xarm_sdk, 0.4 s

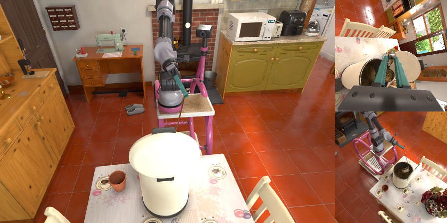R 632 -67 1342, 84 32 -45, 54 -35 76, 19. Camera 1368 -192 1793, -80 5 -59, 8 100 -2
arm.set_servo_cartesian([632.1, -66.8, 1342.2, 120.4, -28.0, 95.7])
arm.set_gripper_position(199)

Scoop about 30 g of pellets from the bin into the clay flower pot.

arm.set_servo_cartesian([632.0, -67.0, 1343.5, 119.9, -27.8, 95.8])
arm.set_gripper_position(105)
